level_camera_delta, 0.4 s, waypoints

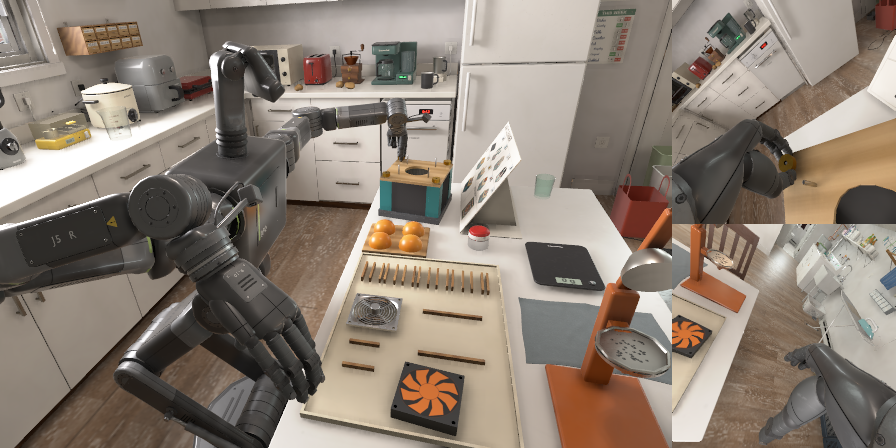R -96 384 371, 0 100 0, 85 0 -53, 96, tips 15 -12 123, 21 106 124, 4 106 125, -13 107 122, -28 104 102. L 220 536 1513, 0 100 0, -18 0 -98, 18, tips 15 -31 124, 23 -64 125, 6 -63 125, -9 -40 60, -21 -39 54. Base. Camera 1452, -3 47 88, 100 6 0

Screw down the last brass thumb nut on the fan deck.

R500500500 L500500501500567500484t504464483i497520493m500516493r499499497l500499497 B500500500
